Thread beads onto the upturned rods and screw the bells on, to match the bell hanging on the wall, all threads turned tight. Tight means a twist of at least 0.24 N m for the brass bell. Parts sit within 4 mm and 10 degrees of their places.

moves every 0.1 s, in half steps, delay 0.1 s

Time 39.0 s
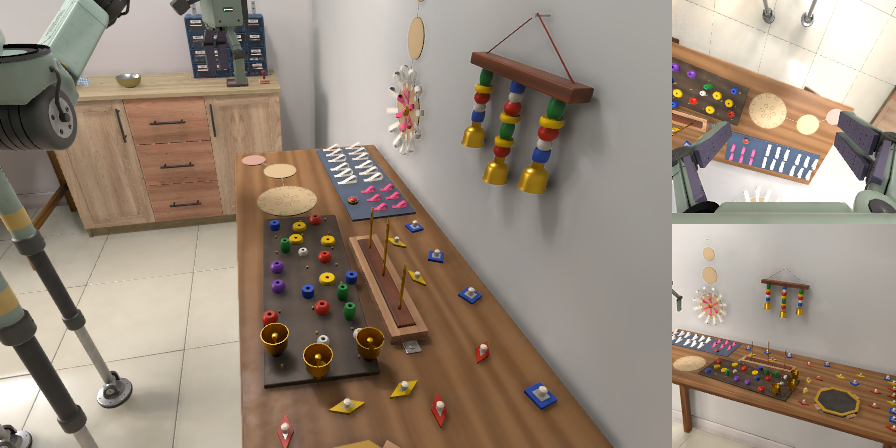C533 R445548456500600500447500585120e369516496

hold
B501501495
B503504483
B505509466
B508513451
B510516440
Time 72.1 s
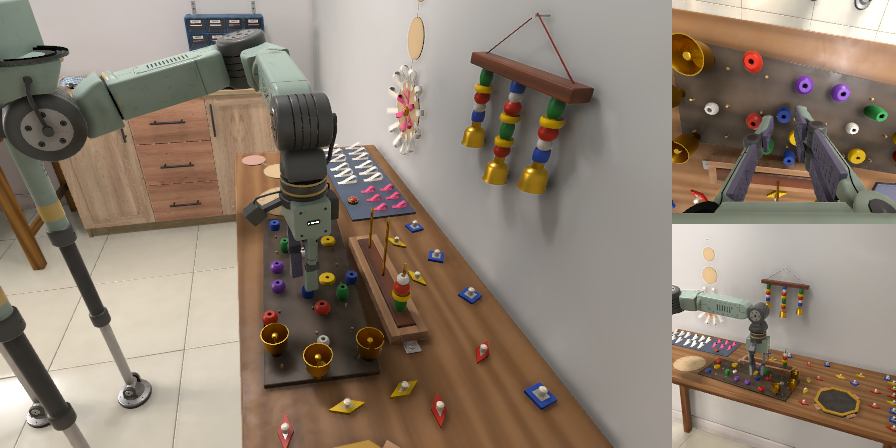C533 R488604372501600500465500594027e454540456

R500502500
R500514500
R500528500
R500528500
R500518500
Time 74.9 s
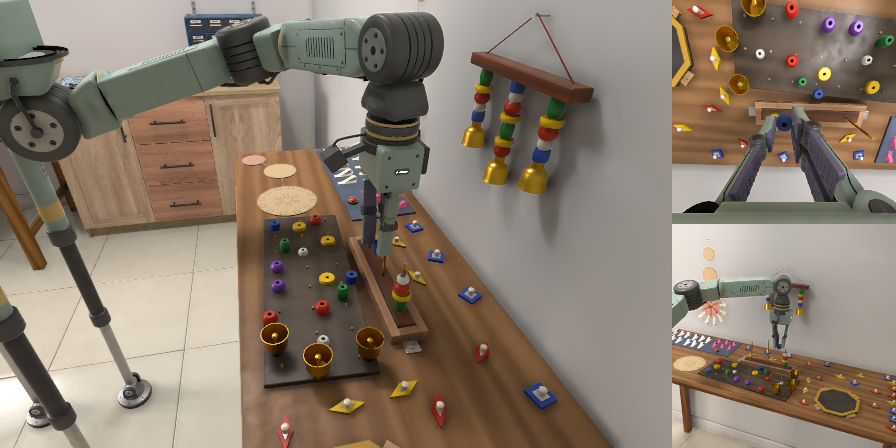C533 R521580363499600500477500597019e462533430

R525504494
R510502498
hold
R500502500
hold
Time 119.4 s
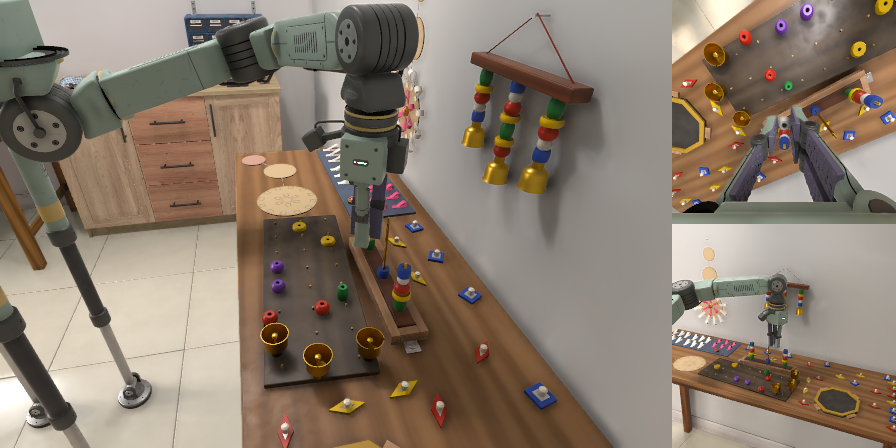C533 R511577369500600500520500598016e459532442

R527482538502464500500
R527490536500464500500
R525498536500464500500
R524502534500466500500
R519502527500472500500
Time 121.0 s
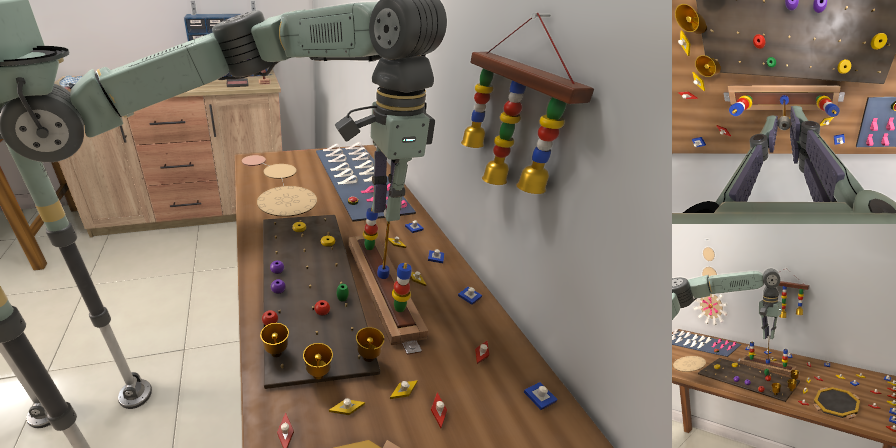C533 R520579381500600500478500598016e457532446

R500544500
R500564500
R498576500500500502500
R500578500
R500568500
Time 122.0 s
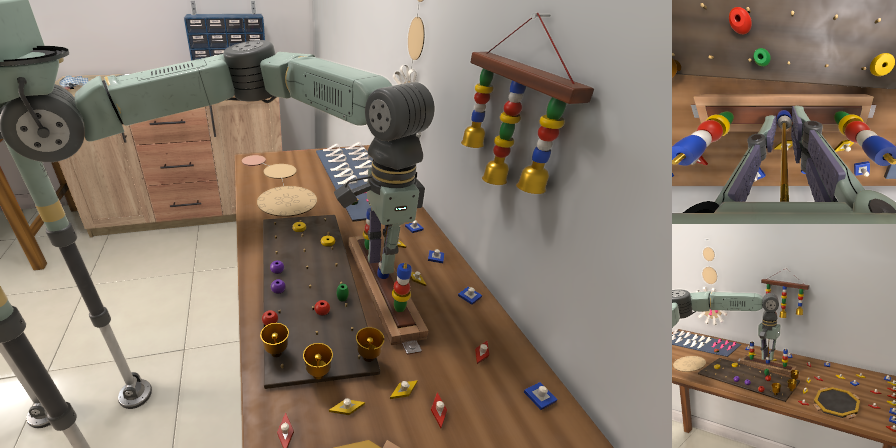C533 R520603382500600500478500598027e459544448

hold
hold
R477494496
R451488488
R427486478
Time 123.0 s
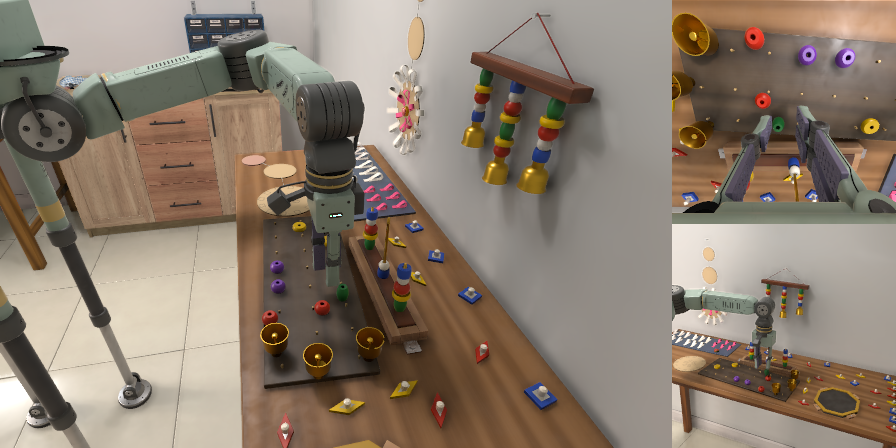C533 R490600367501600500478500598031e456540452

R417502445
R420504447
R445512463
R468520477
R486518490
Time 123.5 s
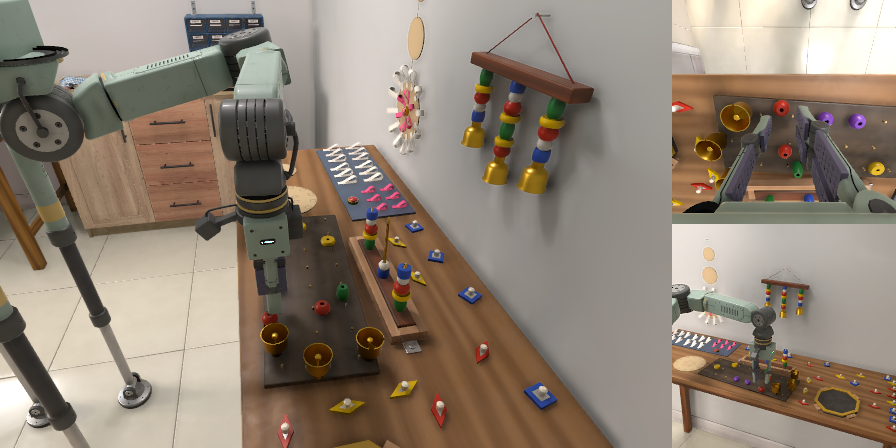C533 R475604357500600500478500598031e459539446

R495508497
hold
hold
R500514500
R500528500
R500530500
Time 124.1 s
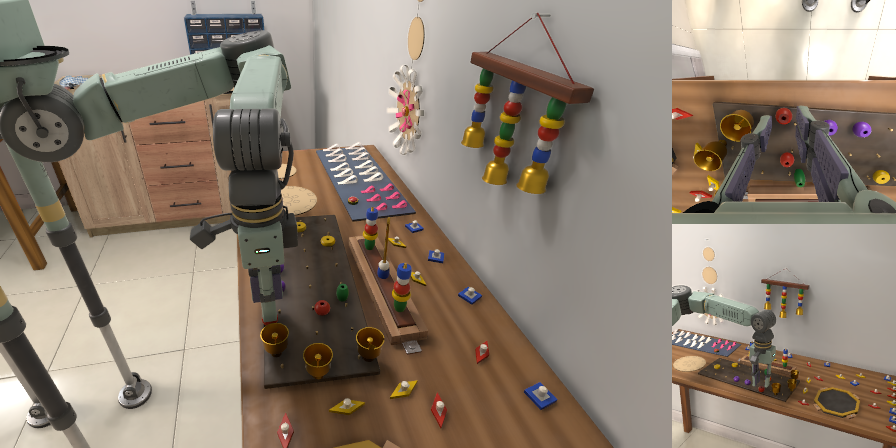C533 R475607357500600500478500598031e459541446

R500520500
R500510500
hold
hold
R500500500500500500490
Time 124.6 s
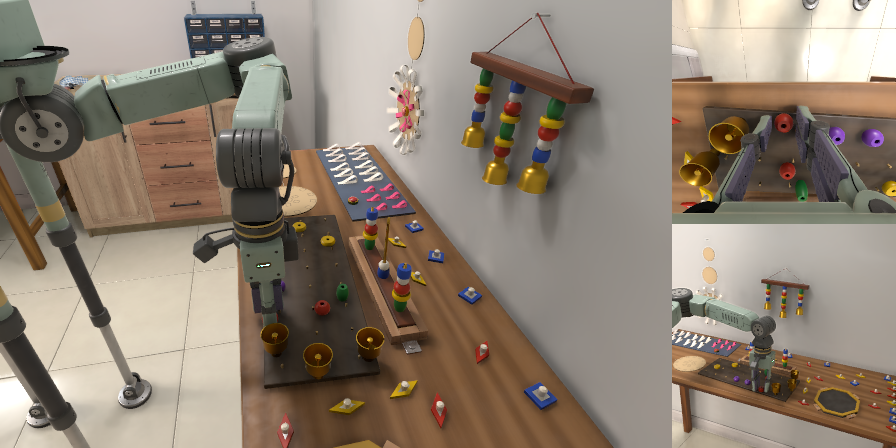C533 R475610357500600500478500598031e460542446

hold
hold
hold
hold
R500498500500500500497
hold
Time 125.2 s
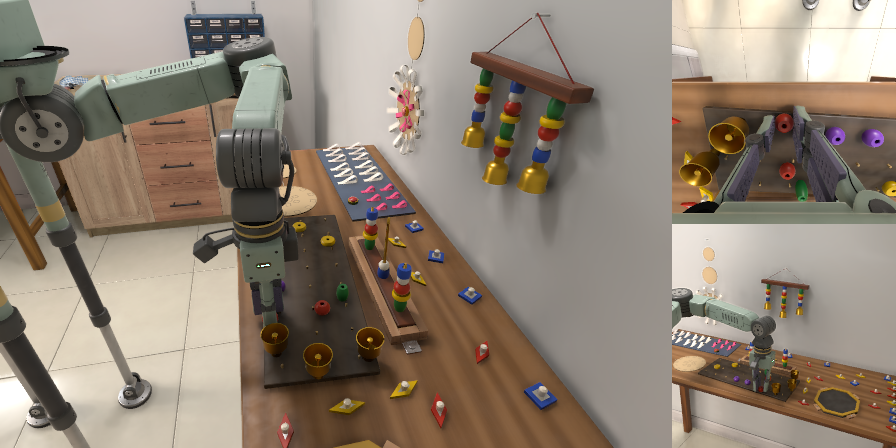C533 R475610357500600500478500598023e460542446

R500500500
hold
R500496500
R500474500
R504446501e496484503
R518426511e493478505
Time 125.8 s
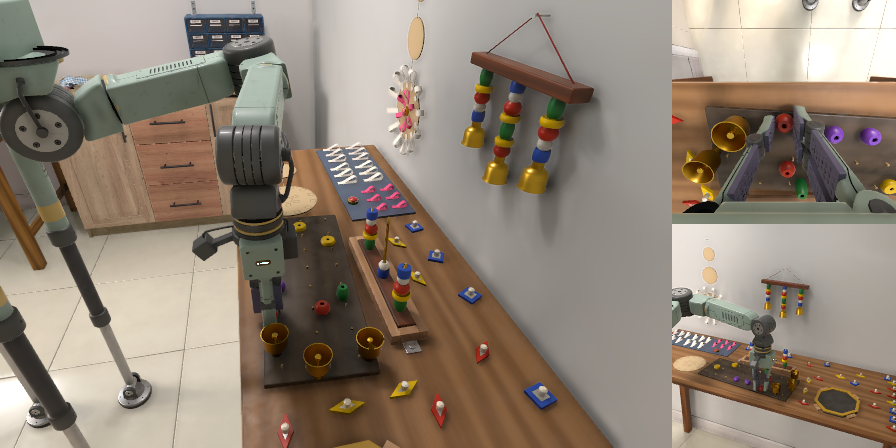C533 R475604357500600500478500598023e459540446

R536418520e488468510
R558424532
R572436540
R581444545
R583444544
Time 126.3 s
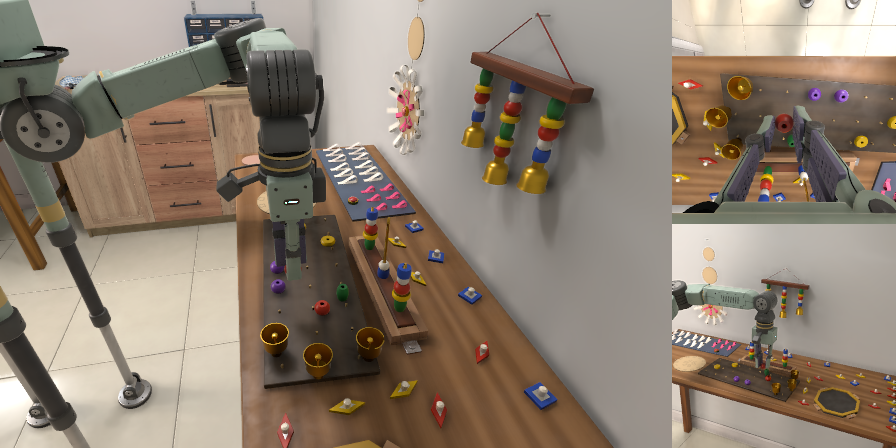C533 R488587364500600500478500598023e456534449

R583446544500500500500
R583450544
R583462546
R585474546
R570490539
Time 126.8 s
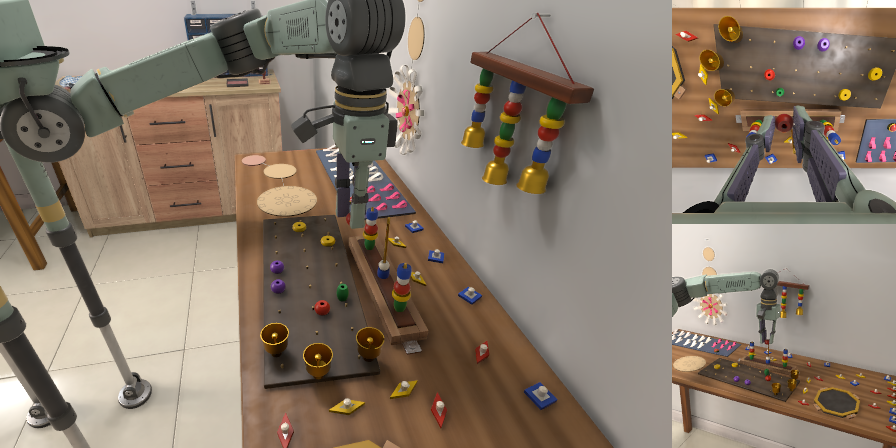C533 R510574377499600499478500598023e457531446

R552500528
R527506514
R511504504
hold
hold
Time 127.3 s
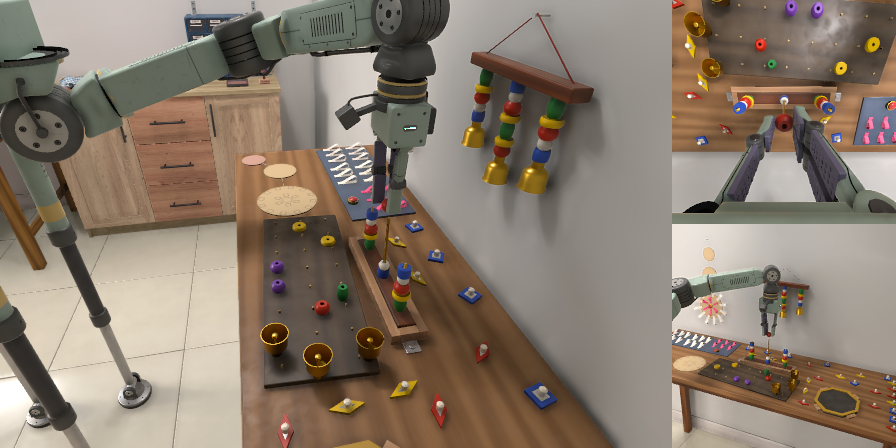C533 R519574382500600500478500598023e458532444

R500512500
R500522500
R500526500
R500526500
R500542500
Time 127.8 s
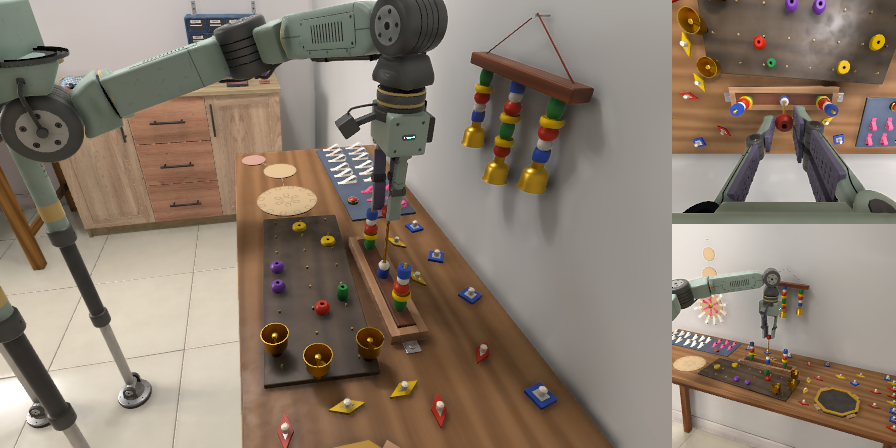C533 R519579381500600500478500598023e458534445

R500566500
R500578500
R498578500
R500558500
R500538500500500500513
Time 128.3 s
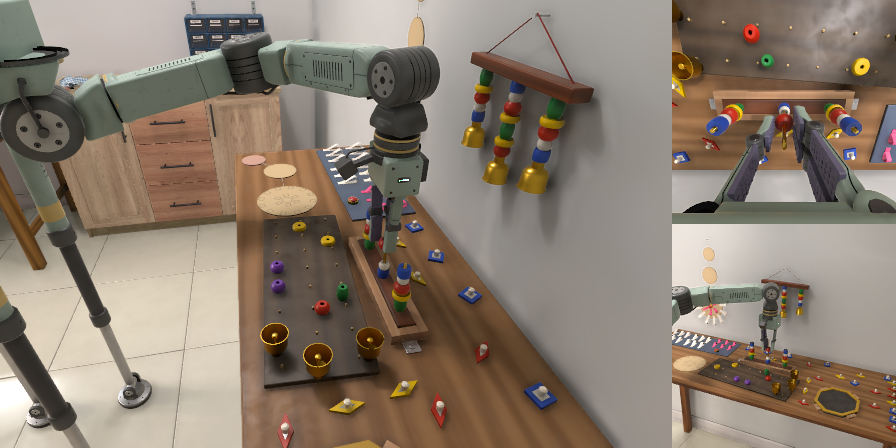C533 R519595382500600500478500598023e459542448

R500516500
hold
R500500500
hold
R500500500
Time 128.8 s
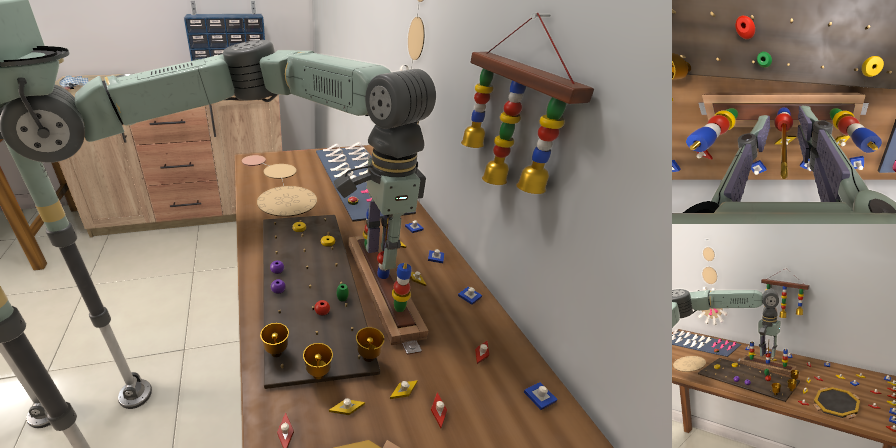C533 R519599381500600500478500597036e459543448

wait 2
R473492495
R448488491500498500500
R437486499500490500500
R443492512500480500500
R458498526500472502500
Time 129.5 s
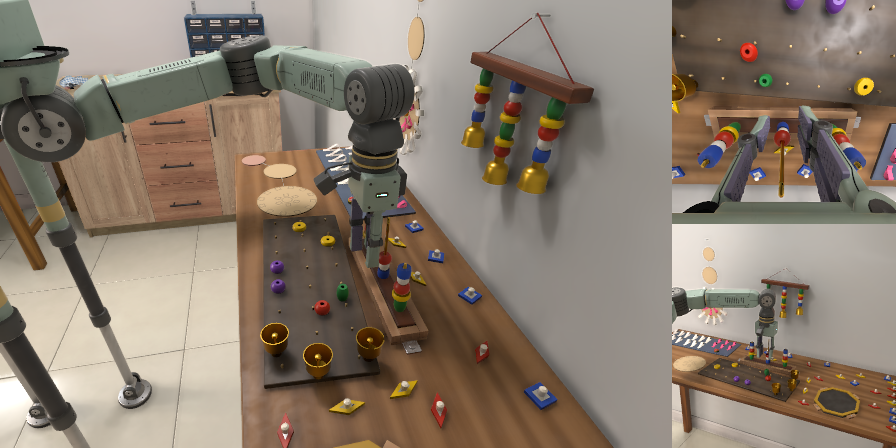C533 R509597381500600500473500596036e455541455

R474504535500466502500
R483506540500462502500
R485508541500462500500
R485508541500462500500
R483508544500460500500
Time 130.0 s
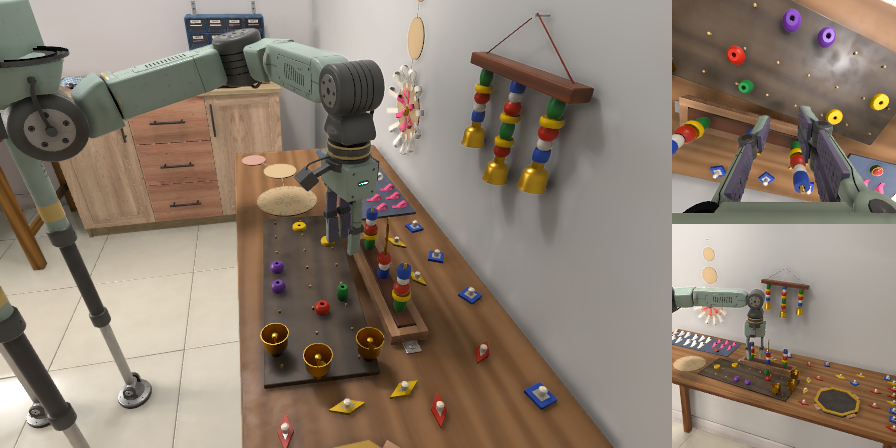C533 R503598390500600500444500583036e449540465

R483506544500460500500
R483506544500462500500
R483508542500464502500
R485508541500462502500
R485508539500462500500
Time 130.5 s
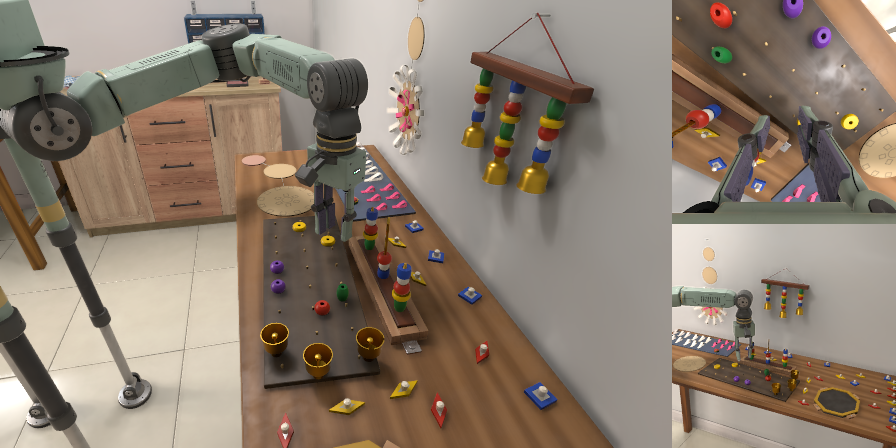C533 R498600403500600500416500555036e441540473

R484508537500464500500
R487516529500474500500
R493522517500484500500
R497518509
hold
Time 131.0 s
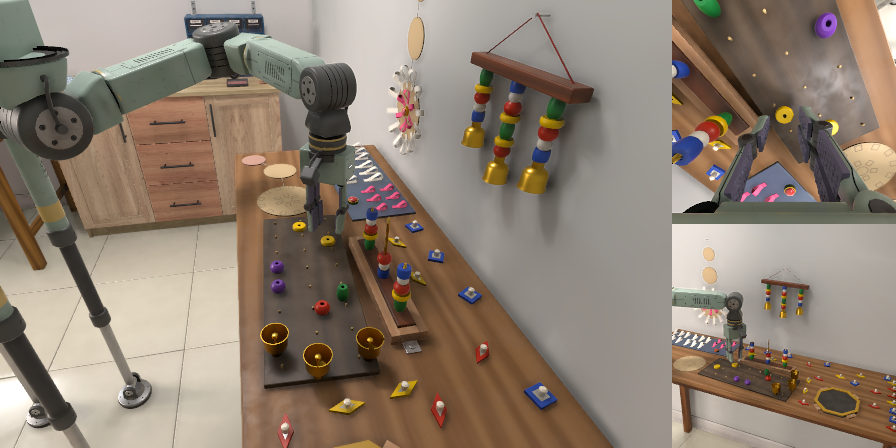C533 R495604409500600500407500536036e436540478

R500500500
hold
R500502500
R500518500
R500534500
R502534498
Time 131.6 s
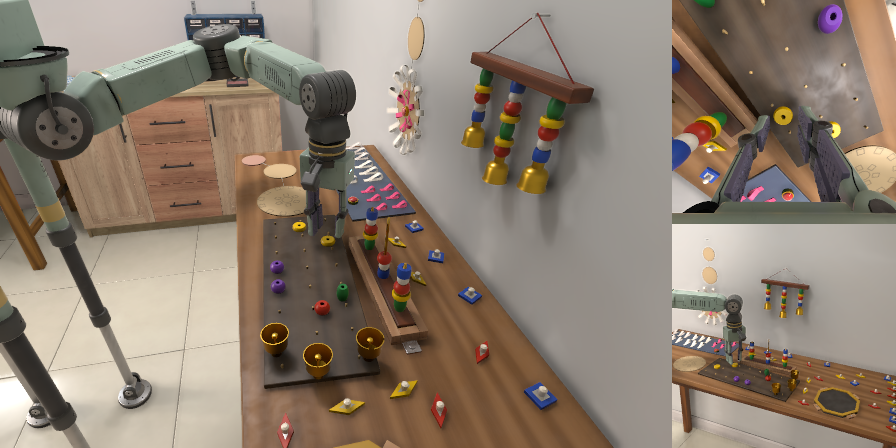C533 R495609409500600500407500536036e437542478

R502524500
R500512500
hold
hold
R500500500500500500489
hold
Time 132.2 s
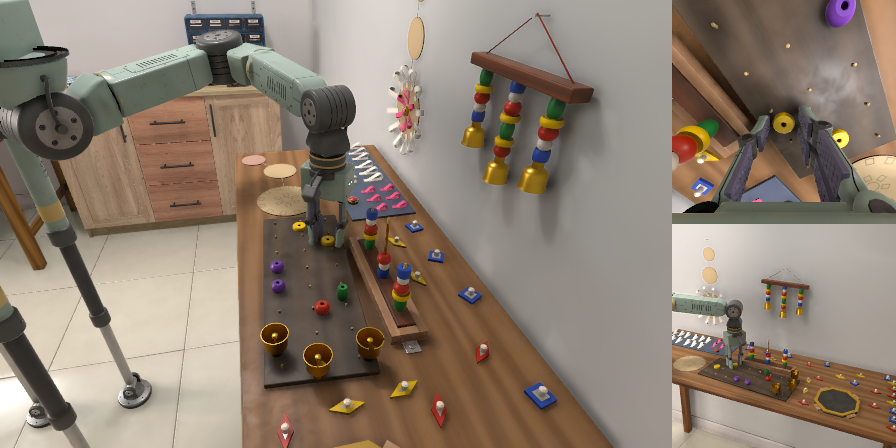C533 R495611409500600500407500536035e437544478

hold
hold
hold
hold
R502472498
R503444495500502500500
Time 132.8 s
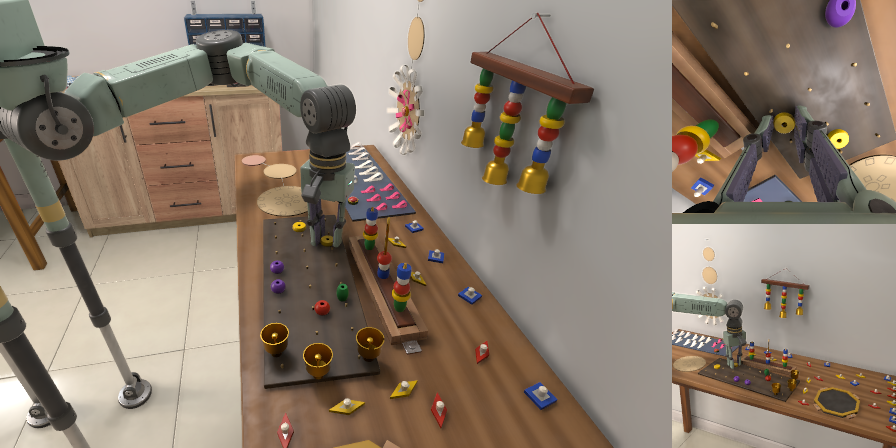C533 R495609409500600500407500536027e437543478

R512420488500512500500
R521410478500524500500
R527408469500532500500
R530412462500534500500
R530432464500534500500
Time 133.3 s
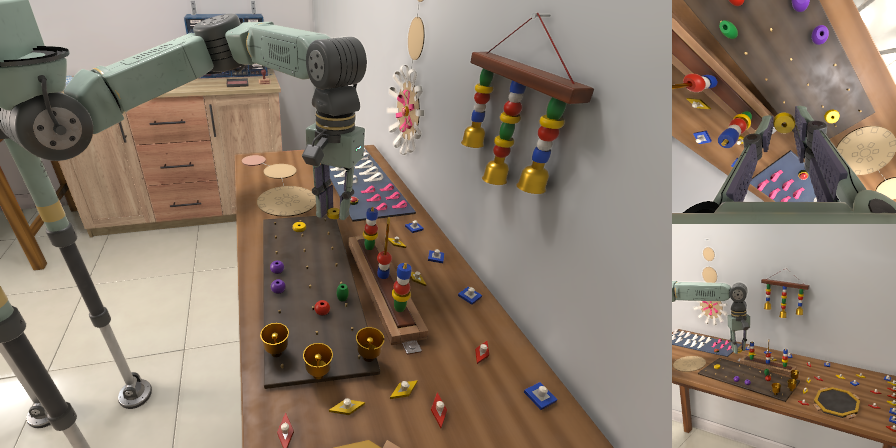C533 R500588404500600500415500553027e441533471

R530452464500536500500
R531468466500536500500
R531476466500536500500
R530480464500536500500
R532482462500536500500
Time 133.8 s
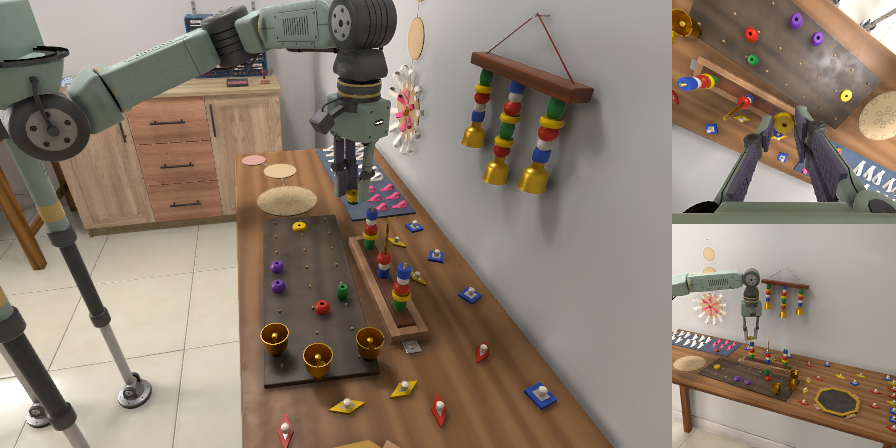C533 R509576394500600500439500580027e449531460

R532488464502536500500
R532494464502536498500
R531498466500536498500
R529502467500536500500
R524504473500528500500
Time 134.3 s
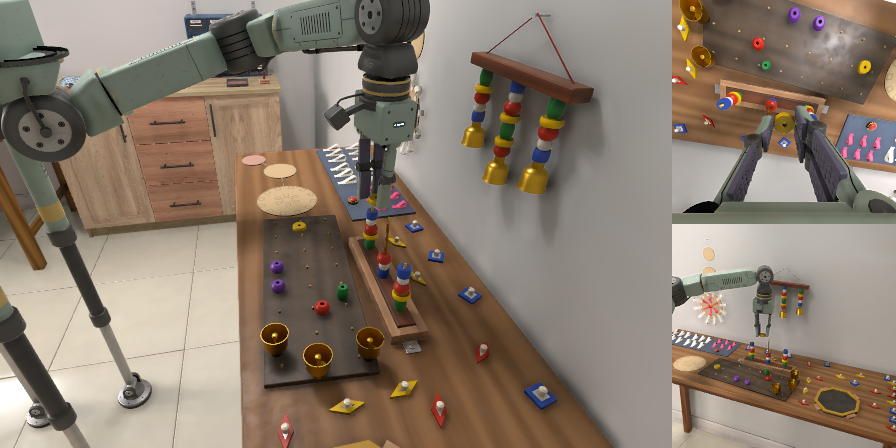C533 R517575384499600500469500595027e456532448

R517504481500518498500
R510500490500510498500
R503500495
hold
hold
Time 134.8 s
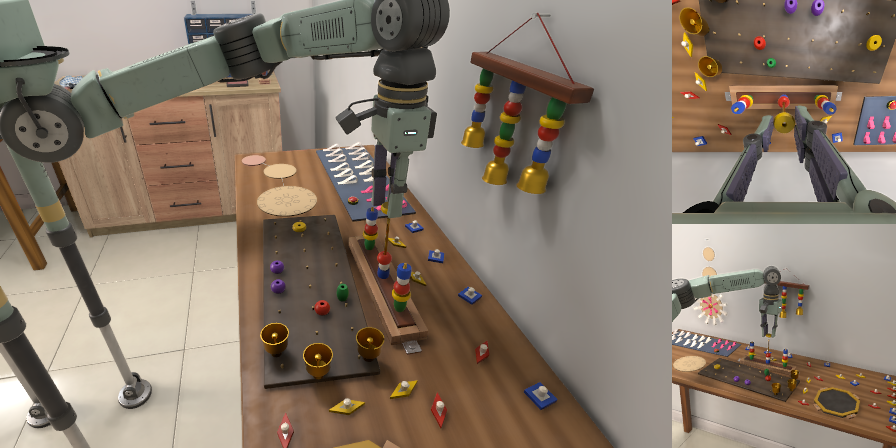C533 R520575381500600500478500598027e458533445

R500510500
R500520500
R500522502
R500520502
R500532500
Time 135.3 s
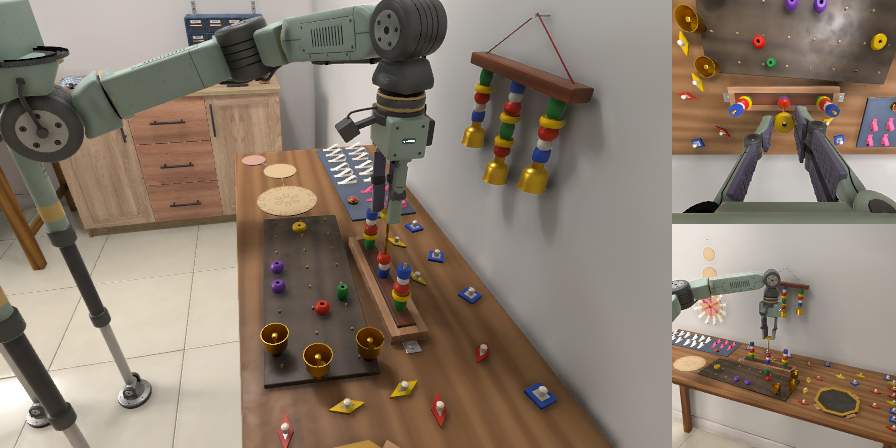C533 R520579382500600500478500597027e458535445

R500550500
R500564500
R500566500
R500550500
R500530500500500500509
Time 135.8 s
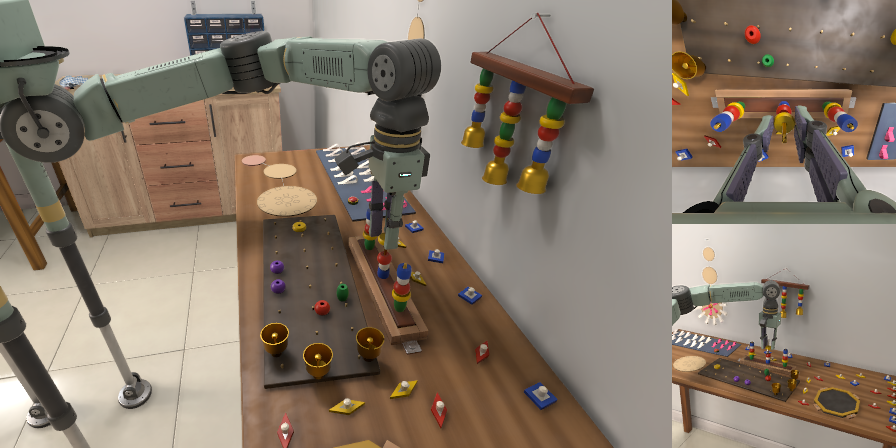C533 R520593382500600500478500597027e459542448

R500512500
hold
hold
hold
hold
R479496496
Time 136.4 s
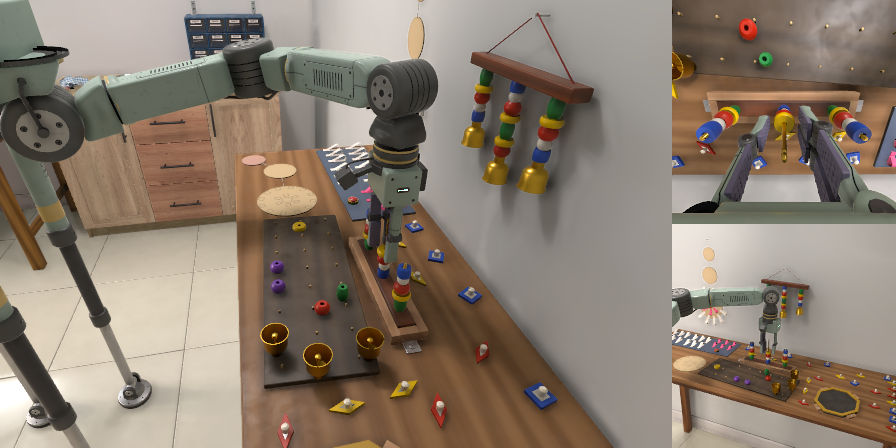C533 R520596382500600500478500597036e459542448

R457492489
R436488483
R427494476498500500491
R439518462
R461540454
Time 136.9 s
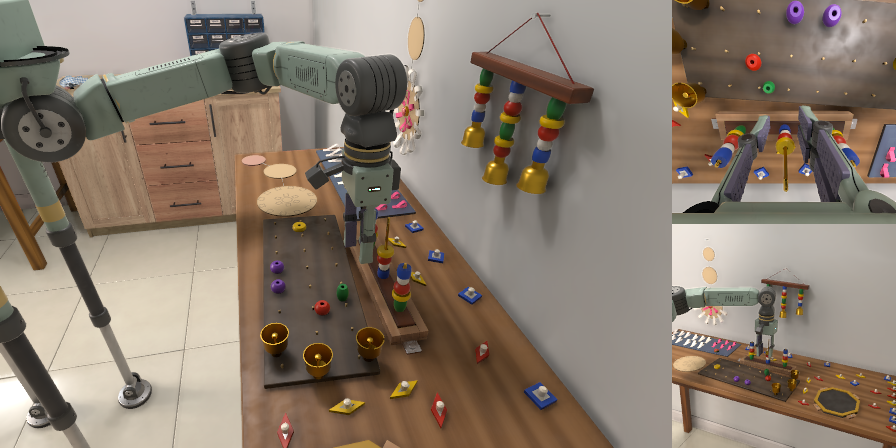C533 R505595376501600500478501597032e456541453

R481548463
R493538481
R499522494
R500508498
hold
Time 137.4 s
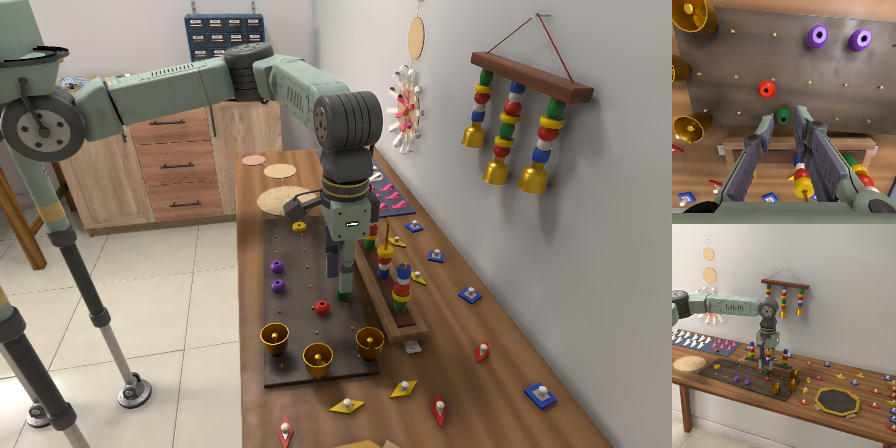C533 R502603371500600500478500597027e458545450

hold
R500516500
R500530500
R500532500
R500522500
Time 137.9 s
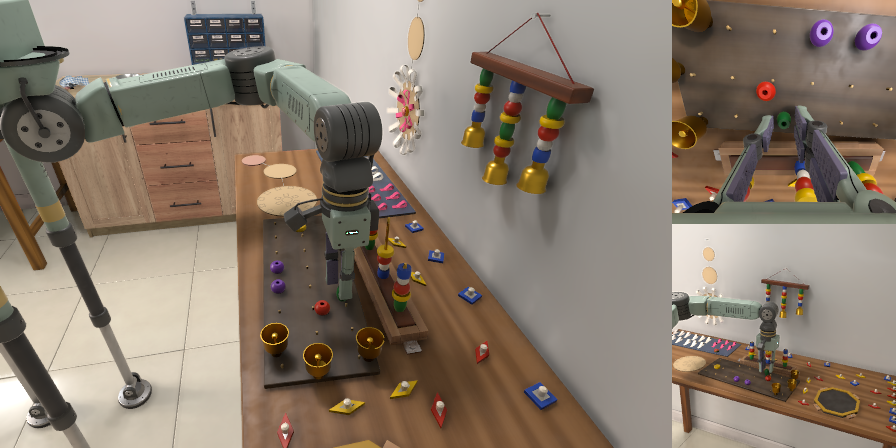C533 R502609371500600500478500597027e459547450

hold
hold
R500500500500500500489
hold
hold
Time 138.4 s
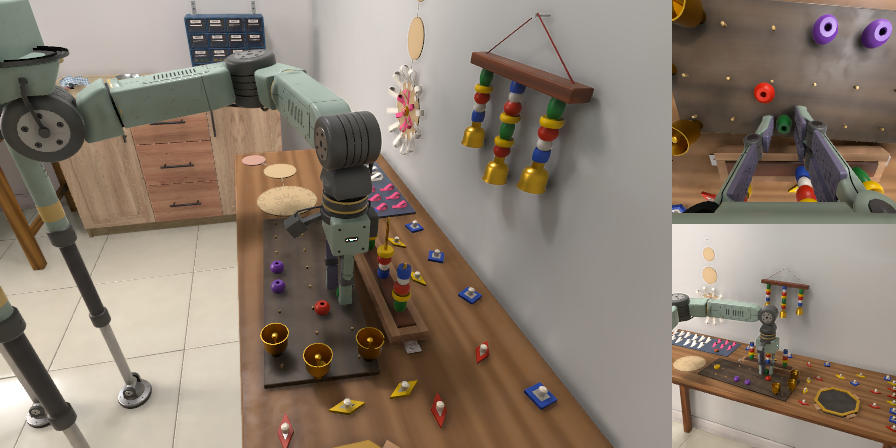C533 R502609371500600500478500597019e459548450

hold
hold
hold
R500472500
R504442501
R512416508
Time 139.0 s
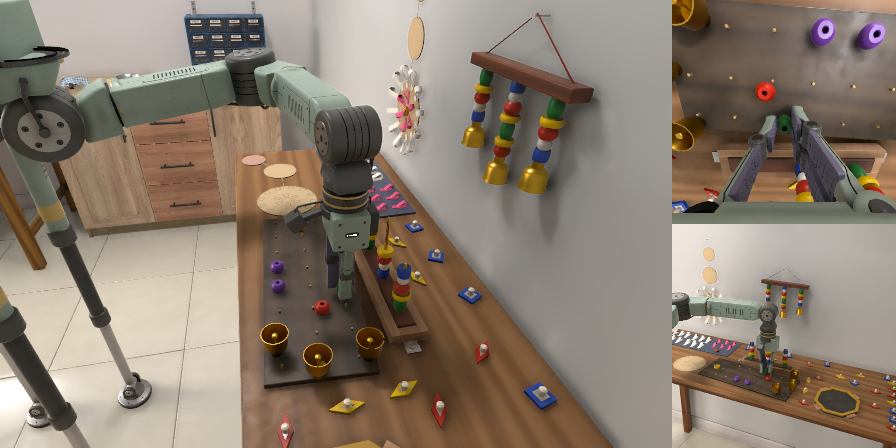C533 R502603371500600500478500597018e458545450

R520402513
R525398516
R529398517
R543414525
R557430535
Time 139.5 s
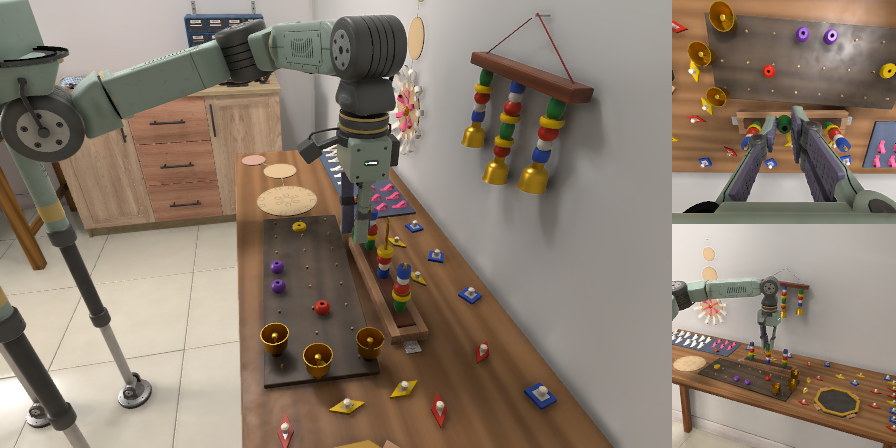C533 R512576376500600499478501597018e457533447

R555466535
R546492529
R529504517502500500500
hold
hold
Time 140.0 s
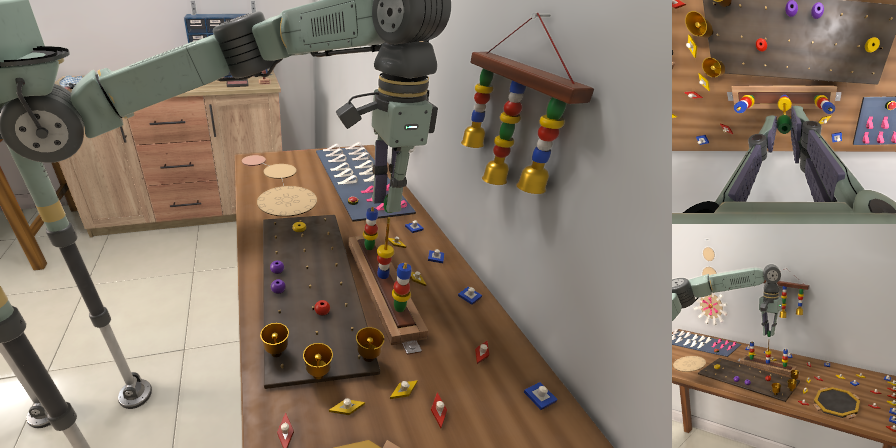C533 R520573381499600500478500597018e458532444

hold
R500510502
R500520500
R500522500
R500520500
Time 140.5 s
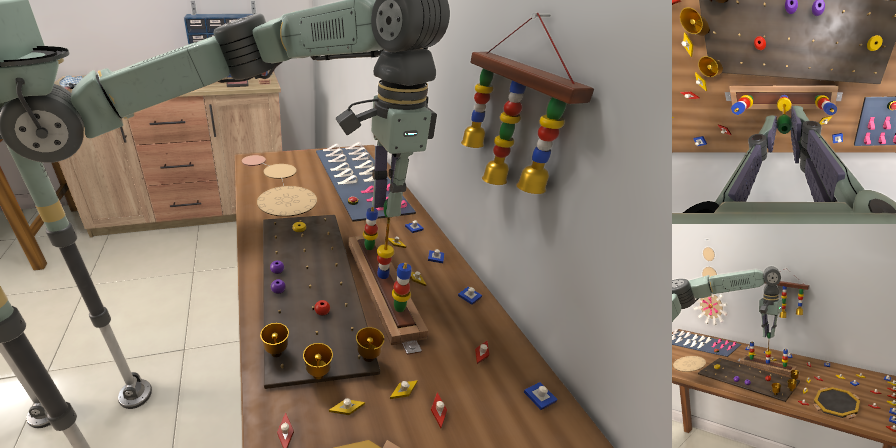C533 R520577381500600500478500598018e458533445

R500528500
R500540500
R500554500
R500558502
R500546500
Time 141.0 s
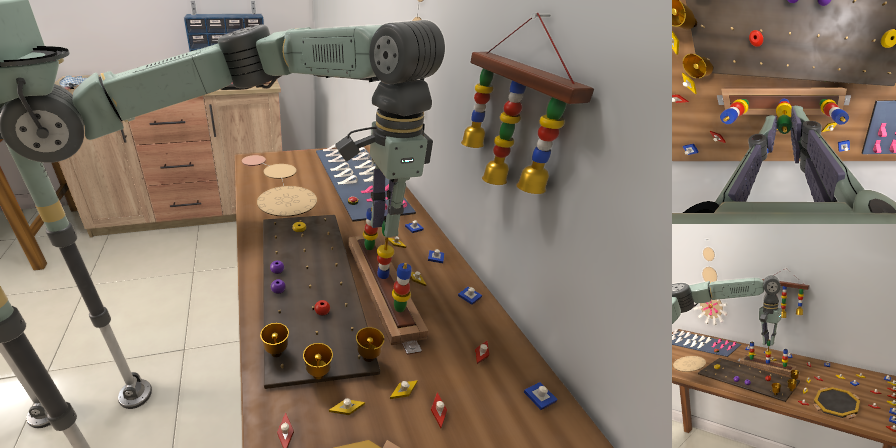C533 R520589381500600500478500597018e459539447

R500528500500500500518
hold
hold
R500500500
hold
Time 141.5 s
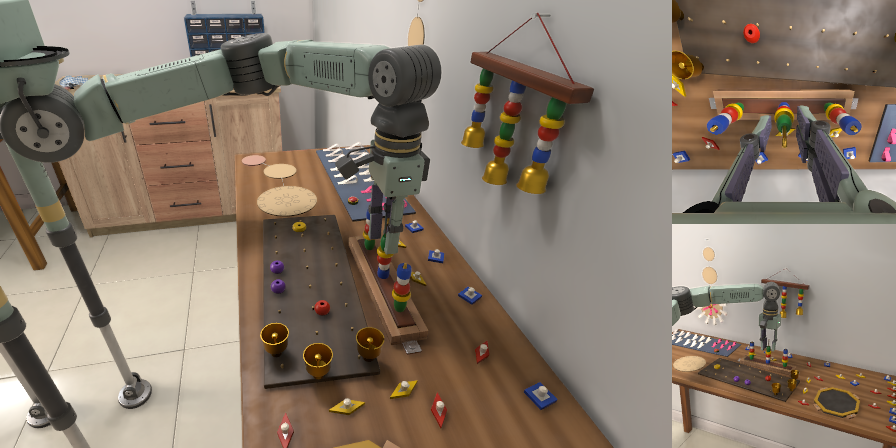C533 R520591381500600500478500597036e459540447

hold
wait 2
R472492493
R445488489
R431488502500492498500
R433496522500480500500
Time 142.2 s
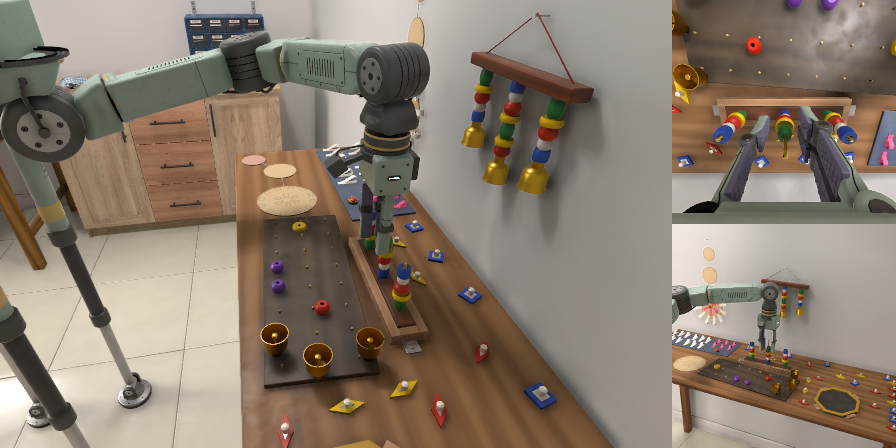C533 R512590380500600500477500597036e456539452

R442506541500470502500
R454514553500464502500
R461516558500462502500
R464516559500460500500
R464516559500462500500
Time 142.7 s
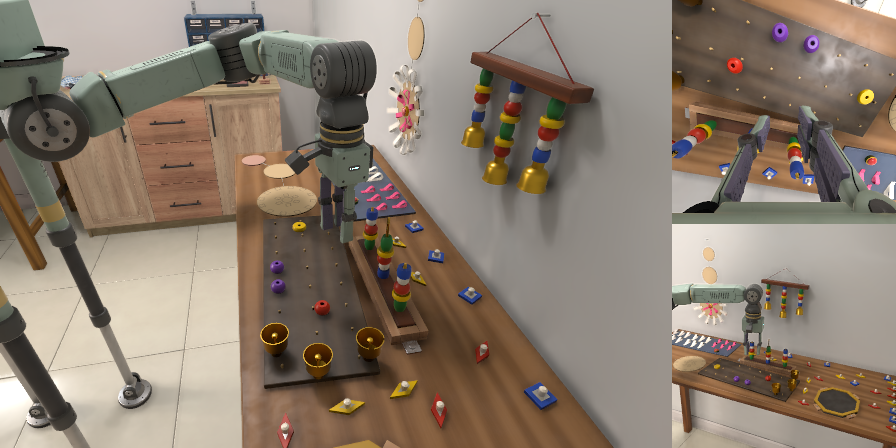C533 R498593394501600500446500584036e446538467

R464518559500462502500
R463518557500462502500
R463516557500462500500
R464516559500462500500
R464516559500462502500e447510546
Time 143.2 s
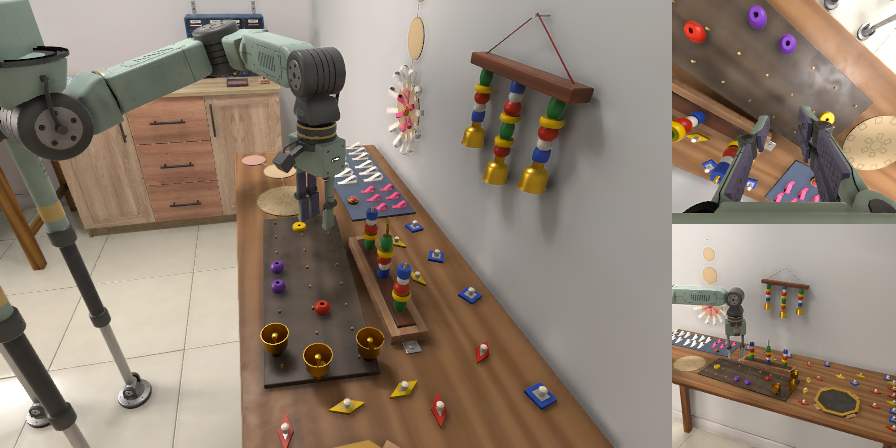C533 R488597409501600500420500560036e433539481

R463518557500464502500
R467518553500466500500
R475524541500474500500
R484526525500484502500
R494518511500492502500
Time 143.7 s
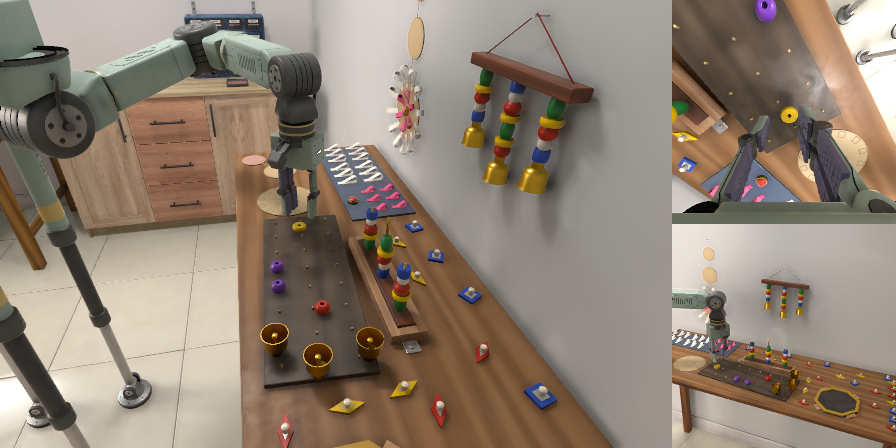C533 R480603421500600500407500537036e421542489

hold
R500500500
hold
R500504498
R500518498
R500534500
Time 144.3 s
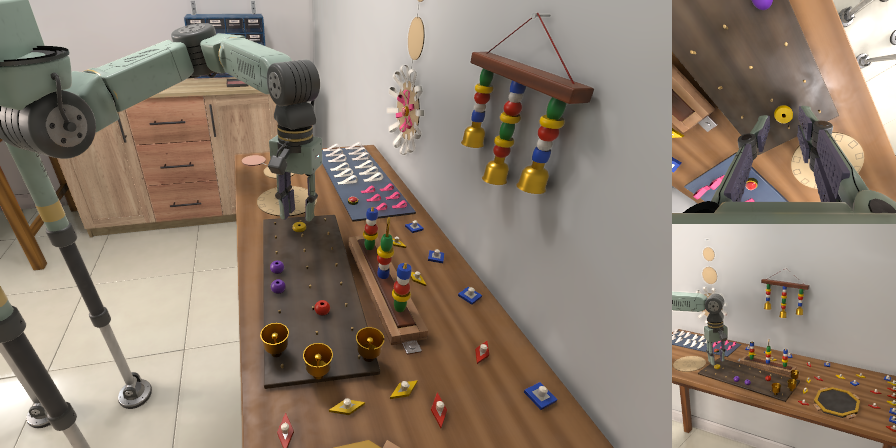C533 R480605421500600500407500536036e421542490

R500534500
R500524500
R500512500
hold
hold
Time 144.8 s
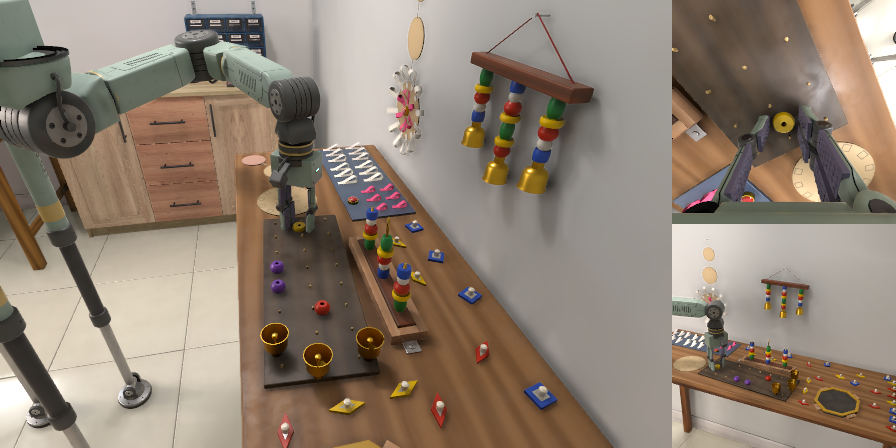C533 R480611421500600500407500536036e422545490

R500498500500500500489
hold
hold
hold
hold
